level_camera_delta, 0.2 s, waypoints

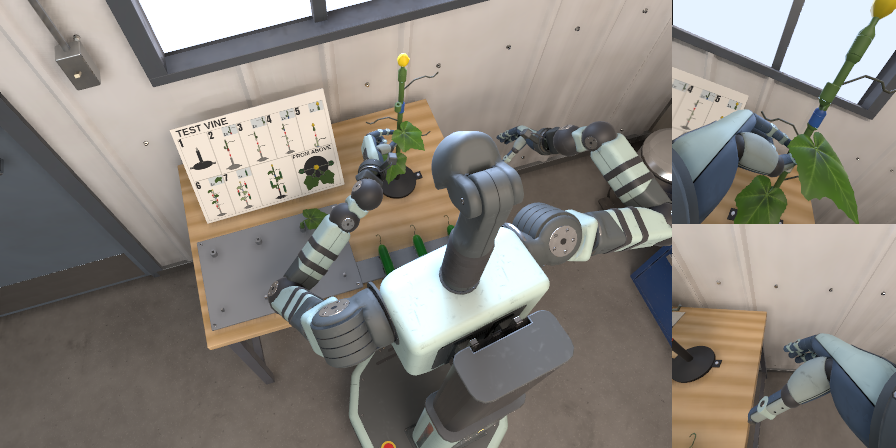R 351 1186 812, -64 76 -9, 13 22 97, 81, tips 13 -10 103, 18 89 104, 3 90 105, -11 90 102. L 63 1064 783, 72 30 62, 65 2 -76, 1, tips 13 -28 104, 14 -48 105, 5 -37 56, -8 -31 53. Base. Camera 2091, -6 89 46, 100 7 0

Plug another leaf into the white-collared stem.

R500500500500500501500 L531482509500509500499t501492498i501510496m500500501r500500500 B501501500
